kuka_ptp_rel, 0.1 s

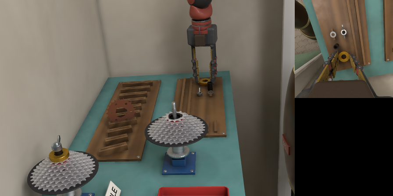R joints 50 5 70 68 0 37 -125, 368 -407 30, 0 0 -100, 96 -27 0, 40. Torso joints 251. Base. Camera 446 867 577, 9 -90 -43, -99 -4 -12

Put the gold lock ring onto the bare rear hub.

PTP_REL {A1 0.00, A2 -0.83, A3 -0.34, A4 0.53, A5 0.00, A6 0.63, A7 -0.50}
GRIP(34.8)
